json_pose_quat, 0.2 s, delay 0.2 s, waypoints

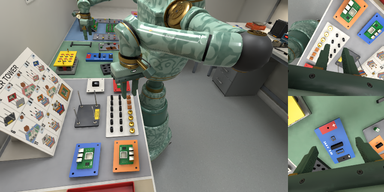R 392 -411 1028, -1 0 -100, -36 -93 0, 84. L 293 391 1124, 0 -1 -100, 98 19 0, 28. Base. Camera 407 806 1488, -29 -70 -65, -95 31 9
{"right": {"position": [0.392, -0.411, 1.028], "rotation": [0.001, -0.983, 0.185, 0.004], "gripper": 0.084}, "left": {"position": [0.293, 0.391, 1.124], "rotation": [0.001, 0.635, 0.772, -0.003], "gripper": 0.028}, "base": [0.000, 0.000, 0.000]}

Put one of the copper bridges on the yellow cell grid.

{"right": {"position": [0.390, -0.412, 1.027], "rotation": [0.000, -0.983, 0.183, 0.002], "gripper": 0.044}, "left": {"rotation": [0.004, 0.636, 0.772, -0.007]}, "base": [0.000, 0.000, -0.001]}
